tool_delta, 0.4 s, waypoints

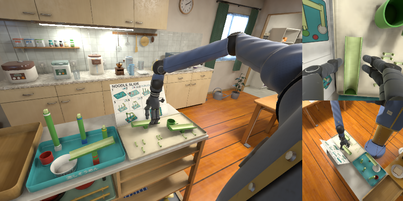R 17 532 784, -12 99 -5, 45 1 -89, 56, tips 0 -40 177, 15 38 178, -15 39 178. Base. Camera 595, 2 44 90, 100 -5 0

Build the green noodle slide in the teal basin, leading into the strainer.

R502500516500501499499t500501500i500500500m500500500 B500500500
